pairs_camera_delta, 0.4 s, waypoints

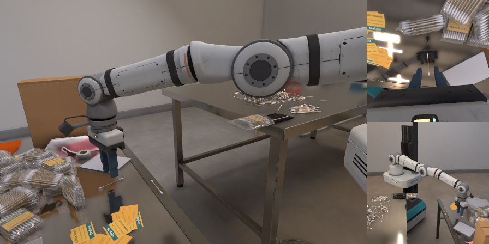R -199 131 622, 3 95 32, -69 -21 69, 30. Camera 838, -4 -95 -31

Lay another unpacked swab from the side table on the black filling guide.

position x=+2 y=+25 z=+11 rotation rx=+1.2 ry=+0.8 rz=+1.4 grip=-16
